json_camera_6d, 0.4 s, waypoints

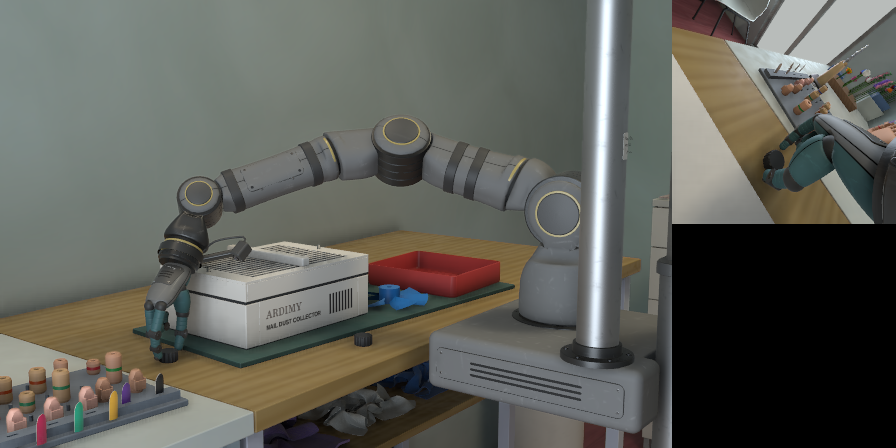R -232 171 1282, 1 99 16, -44 15 -89, 21, tips 13 16 104, 13 63 105, 5 37 56. Base. Camera 385, -1 -99 -15
{"arm": {"position": [-0.232, 0.171, 1.282], "rotation": [0.897, 0.061, -0.437, -0.441, 0.147, -0.885], "gripper": 0.021, "thumb": [0.013, 0.016, 0.104], "index": [0.013, 0.063, 0.105], "middle": [0.005, 0.037, 0.056]}, "base": [0.000, 0.000, 0.000]}

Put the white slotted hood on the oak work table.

{"arm": {"position": [-0.233, 0.159, 1.279], "rotation": [0.897, 0.061, -0.437, -0.441, 0.147, -0.885], "gripper": 0.023, "thumb": [0.013, 0.015, 0.104], "index": [0.013, 0.064, 0.105], "middle": [0.005, 0.036, 0.061]}, "base": [0.000, 0.000, 0.000]}
